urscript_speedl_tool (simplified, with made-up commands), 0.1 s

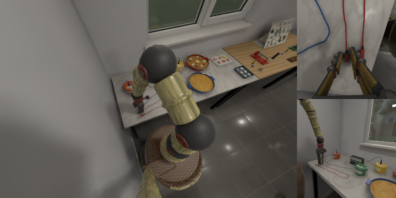R -73 861 382, 1 100 0, 53 -1 -85, 25. Camera 887, 0 86 50, 100 0 0

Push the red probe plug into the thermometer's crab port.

speedl(in_tool([0.003, 0.003, 0.015, 0.00, 0.00, 0.00]), a=5)
rq_move(208)
